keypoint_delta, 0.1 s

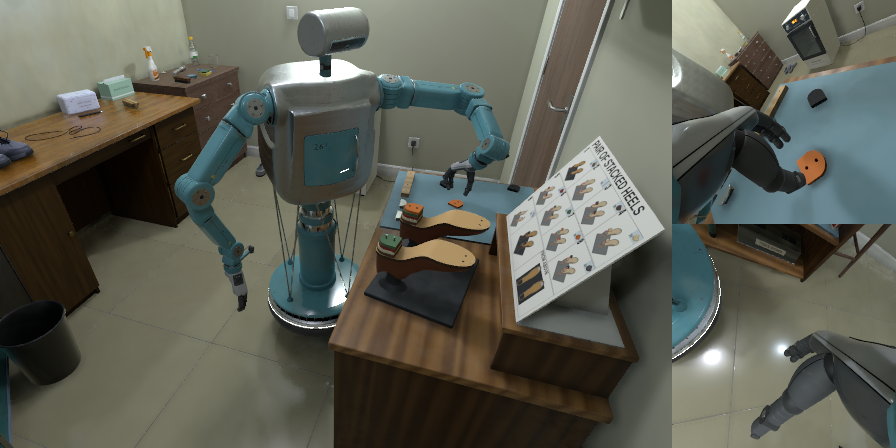R -375 1051 1094, -34 86 38, 42 50 -76, 96, tips 15 -12 123, 21 106 124, 4 106 125. L 445 661 1233, 0 100 0, 65 0 -76, 50, tips 15 -14 125, 24 -79 125, 6 -79 126. Base. Camera 1476, 0 55 83, 100 -1 0

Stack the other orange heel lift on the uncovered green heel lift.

Rt500500500i500500500m500500500 L500520501497500503503500497t500499500i500500500m500500500 B500500500
